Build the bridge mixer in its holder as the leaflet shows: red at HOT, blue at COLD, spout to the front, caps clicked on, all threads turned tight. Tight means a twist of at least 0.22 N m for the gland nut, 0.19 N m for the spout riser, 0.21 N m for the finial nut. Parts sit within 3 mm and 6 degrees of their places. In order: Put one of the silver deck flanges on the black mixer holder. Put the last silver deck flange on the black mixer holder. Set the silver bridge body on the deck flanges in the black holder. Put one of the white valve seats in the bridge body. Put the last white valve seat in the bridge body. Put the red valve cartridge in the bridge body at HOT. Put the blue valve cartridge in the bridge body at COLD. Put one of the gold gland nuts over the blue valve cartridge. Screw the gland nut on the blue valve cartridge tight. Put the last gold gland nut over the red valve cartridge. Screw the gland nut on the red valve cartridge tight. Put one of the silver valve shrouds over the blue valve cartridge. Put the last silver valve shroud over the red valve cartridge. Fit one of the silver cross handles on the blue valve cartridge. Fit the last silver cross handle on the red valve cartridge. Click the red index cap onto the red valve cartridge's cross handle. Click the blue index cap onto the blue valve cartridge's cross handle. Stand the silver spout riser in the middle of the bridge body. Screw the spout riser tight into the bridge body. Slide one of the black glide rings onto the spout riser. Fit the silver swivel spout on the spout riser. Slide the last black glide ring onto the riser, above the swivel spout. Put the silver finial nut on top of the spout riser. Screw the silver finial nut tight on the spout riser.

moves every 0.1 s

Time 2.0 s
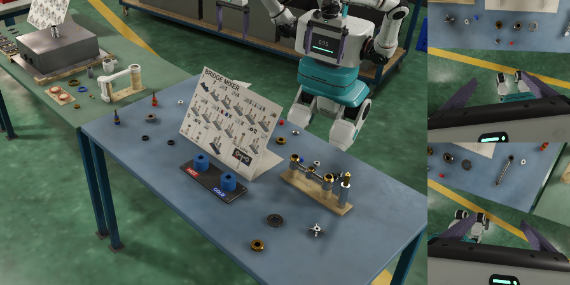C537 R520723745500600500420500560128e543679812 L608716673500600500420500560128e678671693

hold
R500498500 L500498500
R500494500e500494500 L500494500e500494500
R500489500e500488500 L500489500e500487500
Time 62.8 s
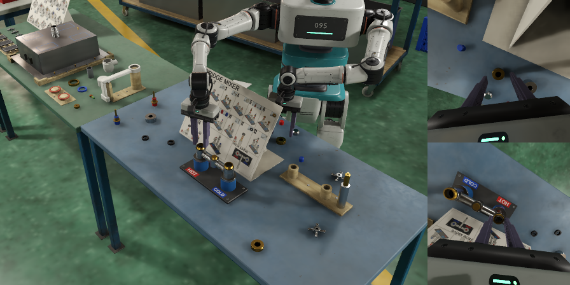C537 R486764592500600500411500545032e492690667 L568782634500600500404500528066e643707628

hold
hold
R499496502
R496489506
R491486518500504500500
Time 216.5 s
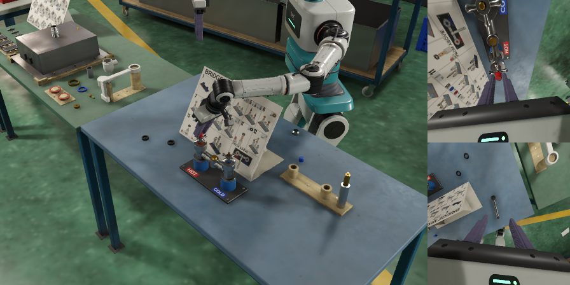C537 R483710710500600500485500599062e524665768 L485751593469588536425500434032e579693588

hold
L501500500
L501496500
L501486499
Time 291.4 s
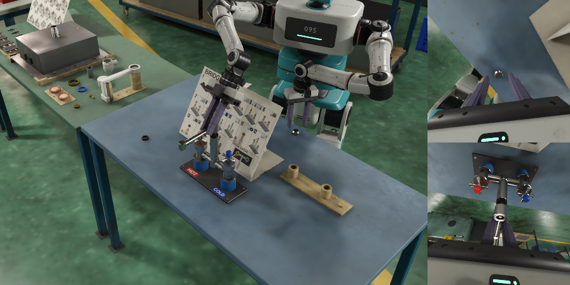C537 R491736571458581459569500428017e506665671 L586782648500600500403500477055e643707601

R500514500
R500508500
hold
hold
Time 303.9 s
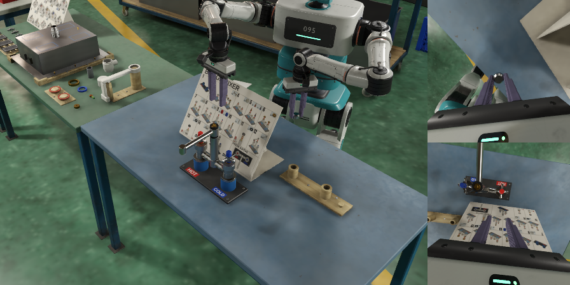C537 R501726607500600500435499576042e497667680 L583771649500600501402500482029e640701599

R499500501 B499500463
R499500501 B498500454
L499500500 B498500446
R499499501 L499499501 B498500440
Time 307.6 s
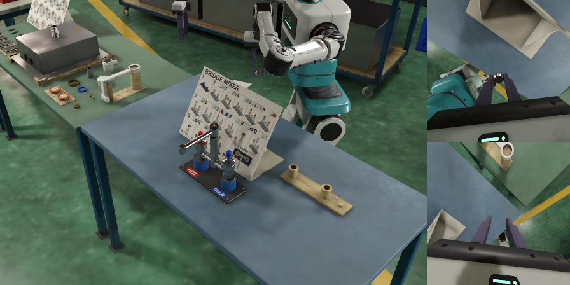C537 R464726744500600500524500597042e523667791 L545734674500600501400500505029e555682600

L491471446499468500500e544490467
L488473446499468499500e541496472
L485476444499469499500e537498479
L483479443499469500500e536496483
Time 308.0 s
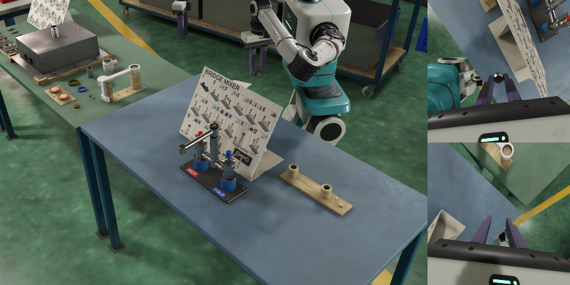C537 R464726744500600500524500597042e523667791 L540722650500600501409501458029e574680587

L480482444499469500500e530495488
L478483444498469500500e521497492
L475486444498468500500e514495496
L472488445499468500500e510493498
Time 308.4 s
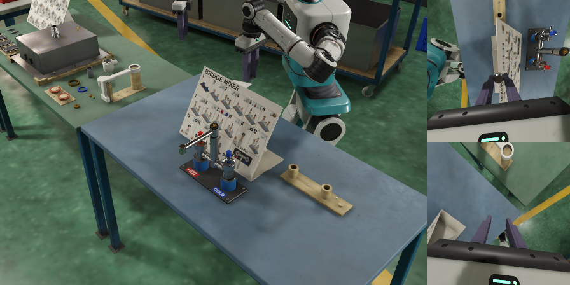C537 R464726744500600500524500597042e523667791 L531714626500600501438501421029e584678583

L469491446499467500500e503491501
L467494448498466500500e497488504
L466498451498466500500e492489506
L465501454498466501500e486491508
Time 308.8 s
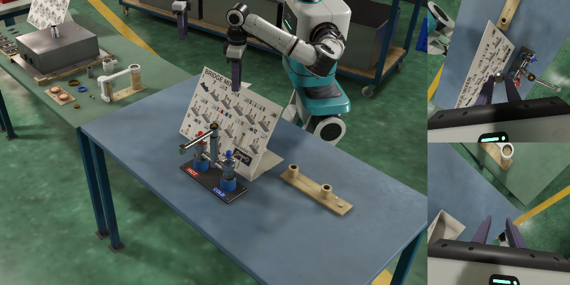C537 R464726744500600500524500597042e523667791 L517711604501600502484502401029e583673584

L466505458498466501500
L468508462498466500500
L471512468498467500500
L475516473498469501500
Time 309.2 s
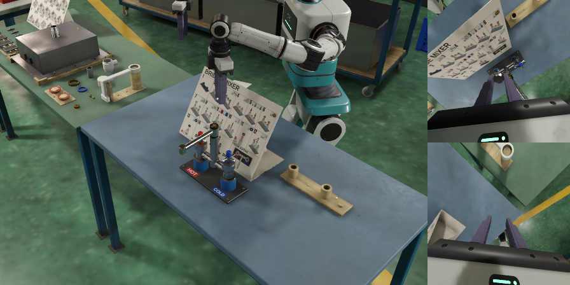C537 R464726744500600500524500597042e523667791 L503714588501600501534501406029e574672589

L480520479498475501500
L485523484499483500500
L491522490499492500500
L495519496
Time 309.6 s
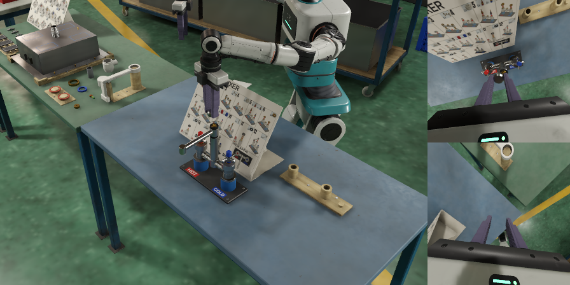C537 R464726744500600500524500597042e523667791 L497723581500600501558500419029e568674591

L499513498
L500507499
L500503500
hold
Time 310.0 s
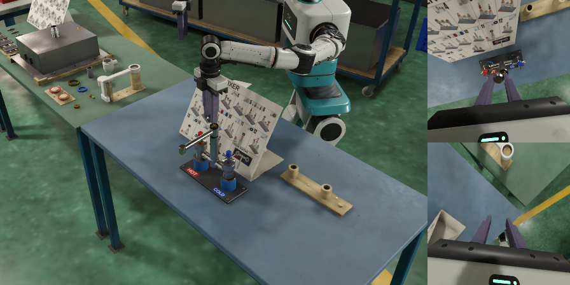C537 R464726744500600500524500597042e523667791 L496727581500600500558500419029e569676591

hold
L500500500
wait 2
L503500497
L506500494
L507499493
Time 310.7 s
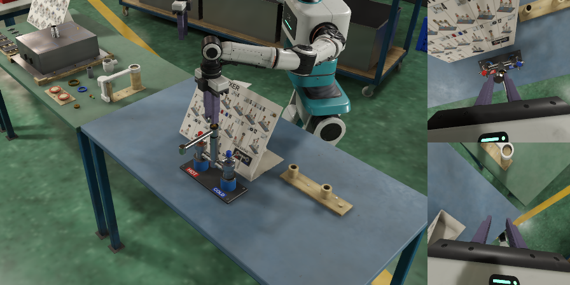C537 R464726744500600500524500597042e523667790 L497728579500600500558500419029e570676590

L506499494
L503500497
L501500499
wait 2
L501501500
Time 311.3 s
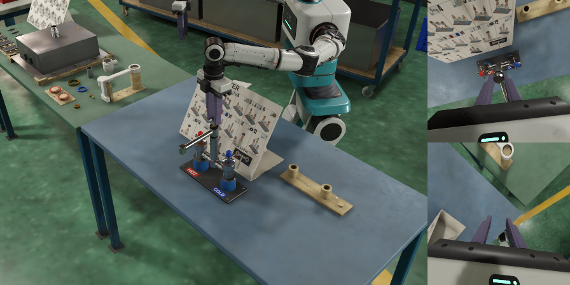C537 R464726744500600500524500597042e523667790 L499728578500600500558500419029e571677589

L501502499
L500506499
L500508500
L500505500
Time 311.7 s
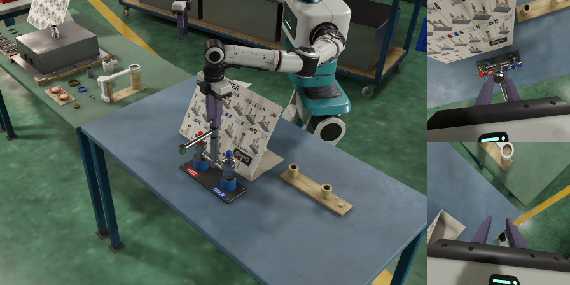C537 R464726744500600500524500597042e523667791 L499730578500600500558500419029e572677588

hold
hold
L501503500500524500500
L501503500500548500500
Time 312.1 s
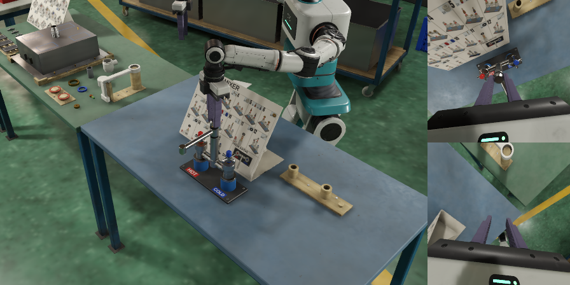C537 R464726744500600500524500597042e523667791 L499730578499600500536500407029e572678588

L501503499500557500500e500500499
L501502499500558499500
L501502499500558499500
L501502499500558499500
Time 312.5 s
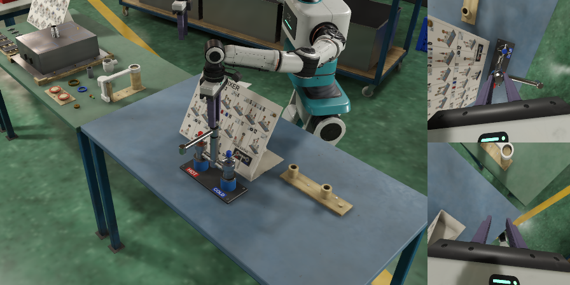C537 R464726744500600500524500597042e523667791 L499730578500600500452500412029e572678588

L501502499500558500500
L501502499499558500500
L501502499499557500500e500499499
L500502499500557499500
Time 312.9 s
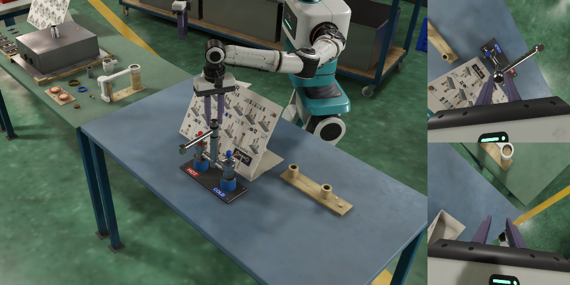C537 R464726744500600500524500597042e523667791 L499730578500600500402500480029e572678588

L500502498500558500500
L500501499499558500500
L500501499499558500500
L500501499500558500500
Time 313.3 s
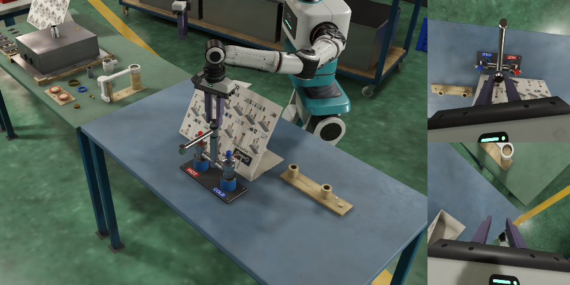C537 R464726744500600500524500597042e523667791 L499730578500600500423499564029e572679588

L500501499500557500500e500497501
L500501499499553500511
L500501499499535500500
L500501499500515500500
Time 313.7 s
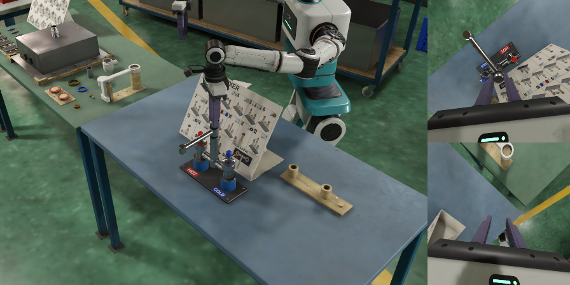C537 R464726744500600500524500597042e523667790 L499730578500600500476499597029e572678588

hold
hold
hold
hold
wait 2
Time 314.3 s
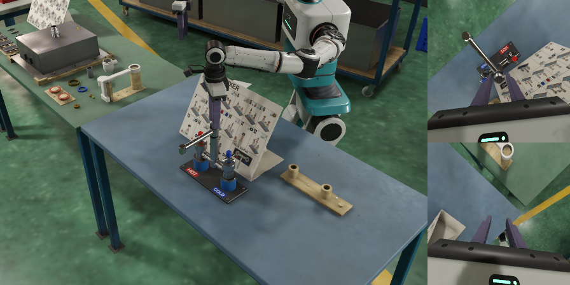C537 R464726744500600500524500597042e523667790 L499730578500600500477500597040e572679588

L500500500500475500500
L500500500500451500500
L500500500500443500500
L500500500500442500500
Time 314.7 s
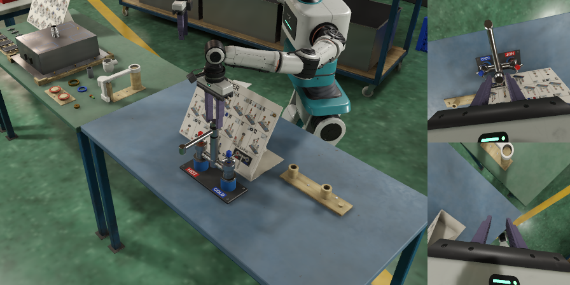C537 R464726744500600500524500597042e523667790 L499730578500600500427500569040e572679588

L500500500500441500500
L500500500500441500500
L500500500500442500500e500498500
L500500500500442500500
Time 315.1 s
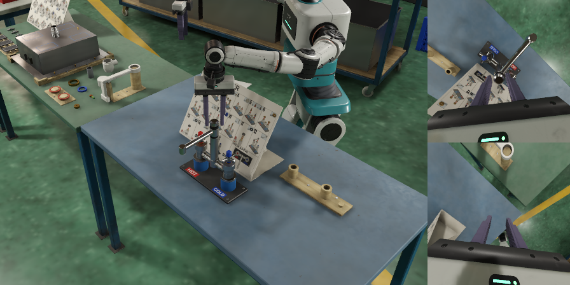C537 R464726744500600500524500597042e523667790 L499730577500600500401500486040e572678588

L499500501500442501500
L500500500500442501500
L500500500500441500500e501497501
L500500500501441500500
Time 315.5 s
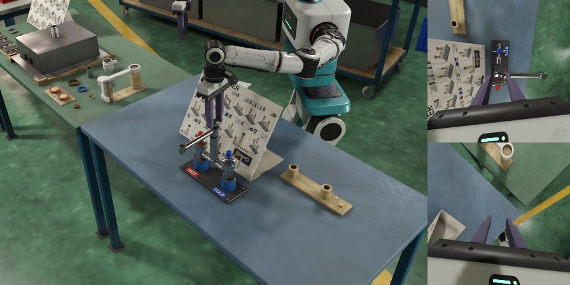C537 R464726744500600500524500597042e523667791 L499730578500600500449500414040e572678588

L500500500500442500500
L500500500500442500500
L500500500500442500500
L500500500500442500500
